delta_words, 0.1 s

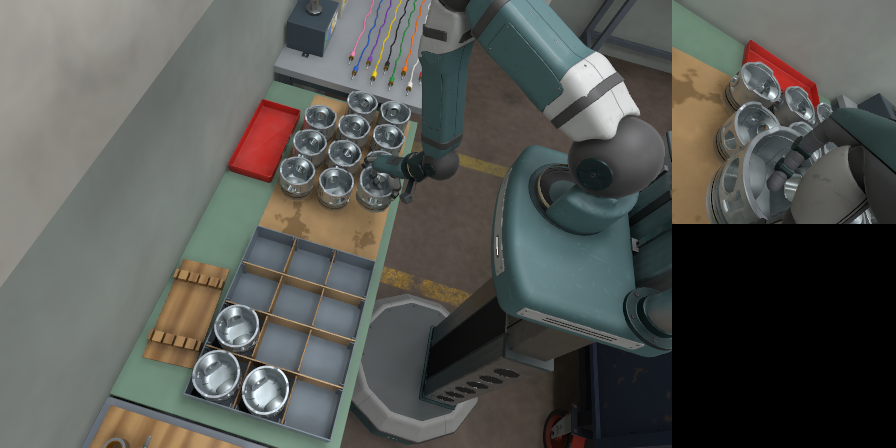R 229 893 637, 6 100 3, -70 2 71, 59, tips 16 9 125, 20 50 120, 4 116 123. Base. Camera 1069, 11 86 50, 99 -12 0

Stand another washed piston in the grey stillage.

R left 16 up 18 near 57 ccw 9 close 15t499525497i500499500m502477503 B500500500
